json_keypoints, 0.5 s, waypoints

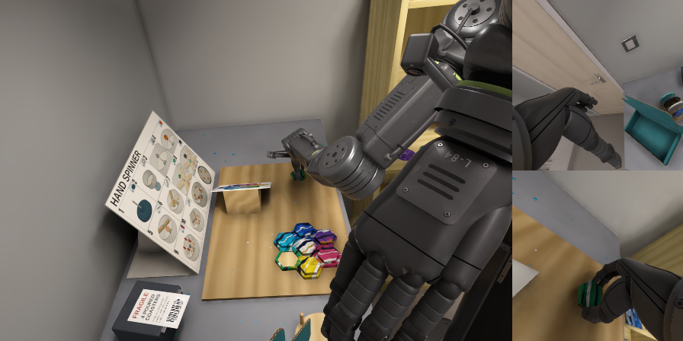R 154 -596 48, 0 0 -100, -74 -67 0, 42, tips 12 11 105, 20 65 105, 5 65 105, -8 34 49, -18 34 44. L 567 5 520, 0 0 -100, -100 0 0, 81, tips 13 10 103, 18 -89 104, 3 -90 105, -11 -90 102, -24 -88 86. Base. Camera 708 84 749, -40 -68 -61, -82 57 -10
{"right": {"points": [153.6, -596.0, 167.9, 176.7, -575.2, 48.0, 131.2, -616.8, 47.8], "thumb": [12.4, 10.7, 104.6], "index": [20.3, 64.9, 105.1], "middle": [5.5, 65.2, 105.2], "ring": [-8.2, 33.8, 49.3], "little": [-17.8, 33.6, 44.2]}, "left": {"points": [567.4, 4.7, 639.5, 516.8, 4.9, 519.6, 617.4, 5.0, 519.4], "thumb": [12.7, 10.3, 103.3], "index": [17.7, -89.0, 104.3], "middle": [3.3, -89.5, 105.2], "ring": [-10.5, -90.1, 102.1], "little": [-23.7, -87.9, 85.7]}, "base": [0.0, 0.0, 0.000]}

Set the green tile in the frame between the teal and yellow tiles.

{"right": {"points": [222.0, -529.6, 182.5, 242.8, -518.7, 62.6, 201.8, -540.2, 62.5], "thumb": [13.4, 22.0, 103.5], "index": [19.8, 59.1, 104.2], "middle": [5.4, 60.0, 104.1], "ring": [-8.2, 33.9, 48.4], "little": [-17.8, 34.5, 43.1]}, "left": {"points": [567.3, 5.8, 639.4, 516.8, 5.7, 519.5, 617.4, 5.9, 519.4]}, "base": [0.1, 0.1, 0.000]}
